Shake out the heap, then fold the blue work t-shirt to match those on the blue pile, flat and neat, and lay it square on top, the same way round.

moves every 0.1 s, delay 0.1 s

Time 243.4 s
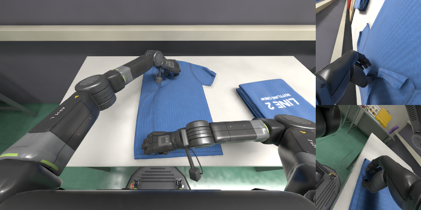C556 R497625278483599500402483502033t515523624i521571625m504571626r487570621l472572609e606587285 L521624395500588547400504493032t515477624i521430625m504430625r488430621l472427609e450571312 E500552

hold
hold
R499496500 L505498499
R499492501 L511497499e513493501
R500490502 L514496498e516493502
R500490503 L513497498e515495500
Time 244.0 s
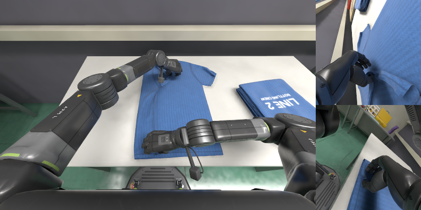C556 R497623278483598500402483502032t515523624i521570625m504570625r487570621l472572609e606586286 L525624395500588547400504493031t515476624i521430625m504430625r488430621l472427609e454569312 E500552

R499489504500499498500 L513497498
R498488505500499496500 L512495499
R498487506500500495500 L512495499
R499487507500501496500 L511496499
R499487507500500496500 L510495498
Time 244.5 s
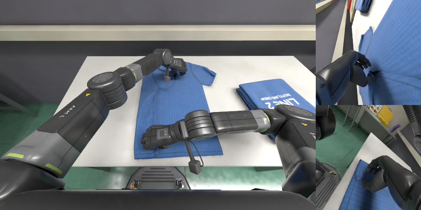C556 R497616282489599500401489501032t515523624i521570625m504570625r487570621l472572609e603581292 L532622394500588547400504493031t515476624i521430625m504430625r488430621l472427609e463567311 E500552

R500488508500500496500 L508495497
R501490509500501497500 L505494496
R503492510500501498500 L503494496
R504492511501501498500 L502493497
R503492511500501498500 L502493496
